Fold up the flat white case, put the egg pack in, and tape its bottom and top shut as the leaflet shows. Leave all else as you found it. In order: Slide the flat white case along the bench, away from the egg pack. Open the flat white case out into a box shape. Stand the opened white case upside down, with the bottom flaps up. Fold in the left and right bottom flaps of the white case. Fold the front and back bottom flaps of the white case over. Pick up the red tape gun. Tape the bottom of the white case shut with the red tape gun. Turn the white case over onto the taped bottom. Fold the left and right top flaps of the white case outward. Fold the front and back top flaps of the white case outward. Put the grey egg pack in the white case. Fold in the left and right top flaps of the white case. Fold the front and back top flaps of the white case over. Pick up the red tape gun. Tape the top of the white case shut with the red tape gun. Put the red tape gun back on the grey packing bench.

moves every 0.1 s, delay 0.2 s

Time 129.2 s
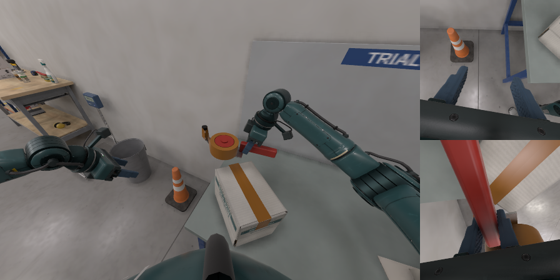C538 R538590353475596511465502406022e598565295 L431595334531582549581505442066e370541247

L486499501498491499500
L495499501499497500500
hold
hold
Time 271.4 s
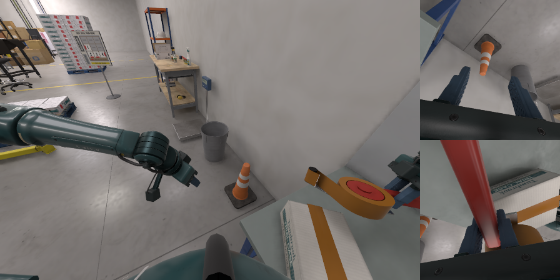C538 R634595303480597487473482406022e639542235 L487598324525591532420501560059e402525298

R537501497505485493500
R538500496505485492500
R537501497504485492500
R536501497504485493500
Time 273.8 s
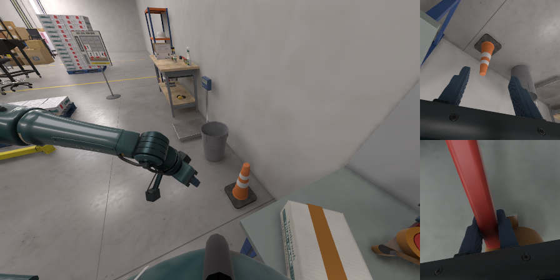C538 R689630303522597514549502413022e638550237 L487598324525591532420501560059e402526298

R508511503
R512522506
R513527507
R511525506
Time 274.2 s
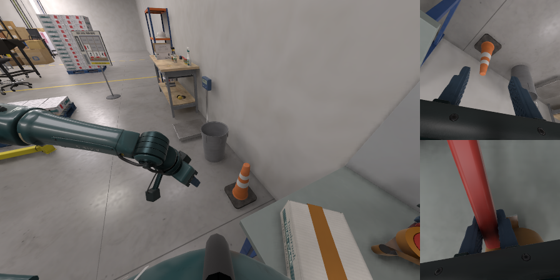C538 R691634304521597514549502413022e637554240 L487598324525591532420501560059e402526298

R508522504
R507519503
R506516502
R504512502
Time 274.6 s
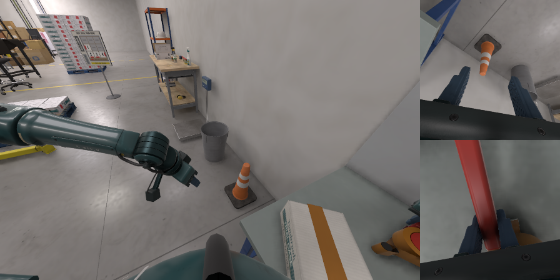C538 R694643306522597514548502412022e634563247 L487598324525591532420501560059e402525298

R504508502
R503506501
R503503501
hold
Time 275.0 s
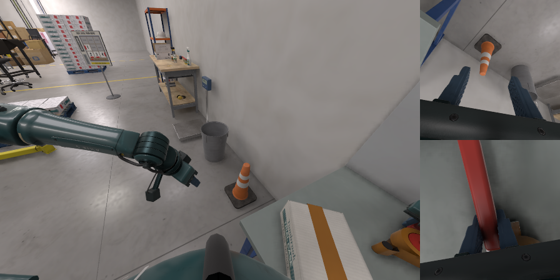C538 R695647306522596514548502412021e632566250 L487598324525591532420501560059e402525298

hold
R500499500501500501500
hold
hold
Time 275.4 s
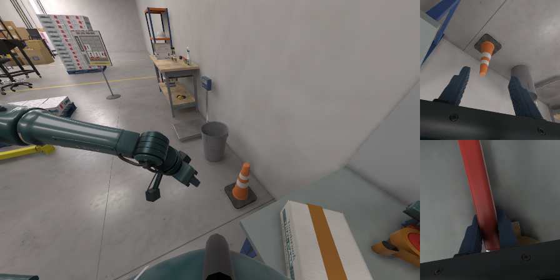C538 R695647306522596515548502412022e632566251 L487598324525591532420501560059e402525298

hold
R500499500501500501500
hold
hold
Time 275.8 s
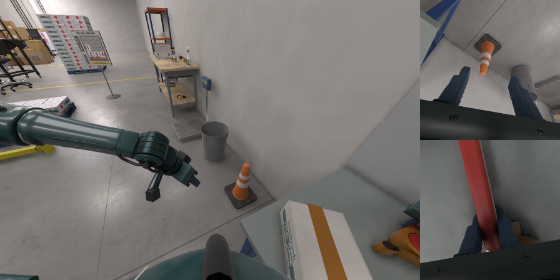C538 R695647306521596516548503412022e632566250 L487598324525591532420501560059e402525298

R499499500
R499499500500500500539
R500500500499500499500
hold
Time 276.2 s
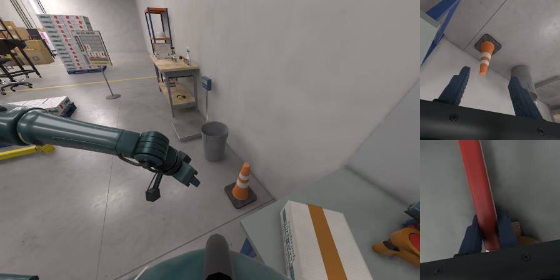C538 R695647306521596516548504413024e632566250 L487598324525591532420501560059e402525298

hold
hold
hold
hold
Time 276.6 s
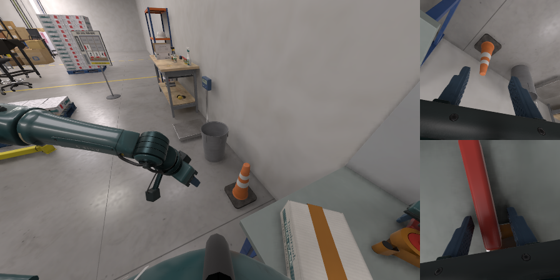C538 R695647306522596515548503413060e632566250 L487598324525591532420501560059e402525298

R499492499499500497500
R497481498499500496500
R495473496
R493468496500500499500
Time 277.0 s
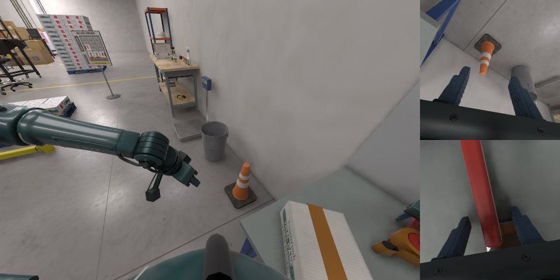C538 R695643306525596514548500412061e634562246 L487598324525591532420501560059e402526298

R491462496
R492457496
R495457498
R496456499
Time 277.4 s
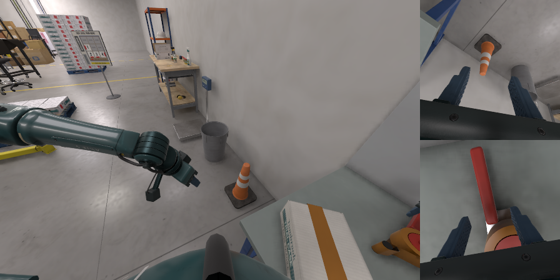C538 R691628304526595514548500412061e638549237 L487598324525591532420501560059e402526298

R496457499
R498469499
R499487500
hold
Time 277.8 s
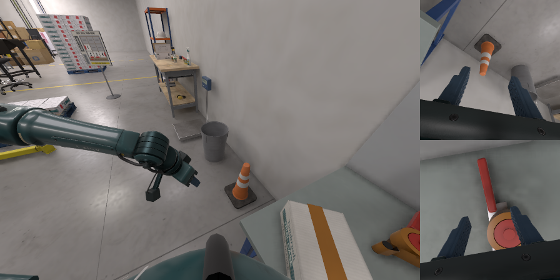C538 R690610303526595514548500412061e639539232 L487598324525591532420501560059e402526298

hold
R479496511497500507500
R458493521493500513500
R449492526491500516500
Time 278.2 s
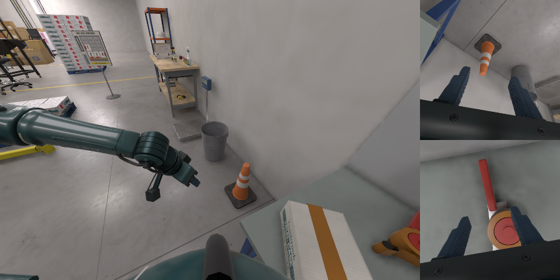C538 R686609305522597513548500413061e639540233 L487598325525591532420501560059e402526298

R451492525491501516500
R452491524492501515500
R451490524492500515500
R450490525491500515500e487513538
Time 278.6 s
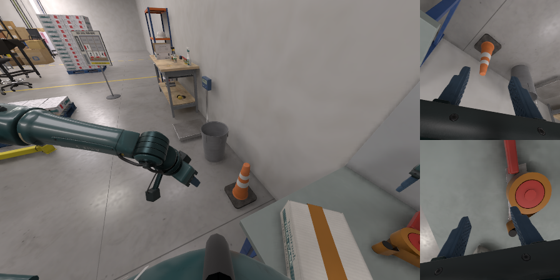C538 R665605315500600500548500412061e637553246 L487598324525591532420501560059e402525298

R452491524492500515500
R470494515495500510500
R489498505
hold
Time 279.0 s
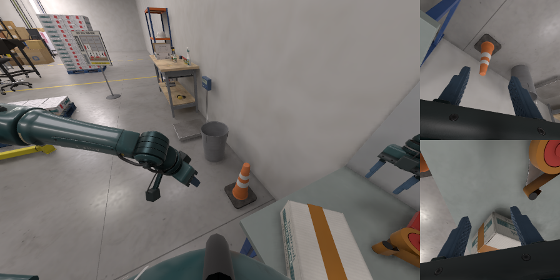C538 R647601324481598490548500412061e632557260 L487598324525591532420501560059e402525298

hold
hold
hold
hold
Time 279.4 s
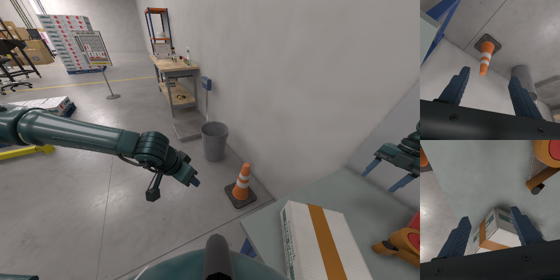C538 R647601324480597489548500412061e632557260 L487598324525591532420501560059e402525298

hold
hold
hold
hold
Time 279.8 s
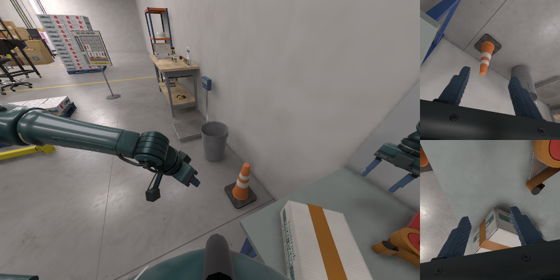C538 R647601324480597489548500412061e632557260 L487598324525591532420501560059e402525298

hold
hold
hold
hold
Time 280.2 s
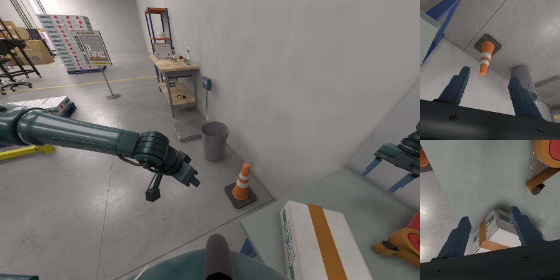C538 R647601324480597489548500412061e632557260 L487598324525591532420501560059e402525298

done
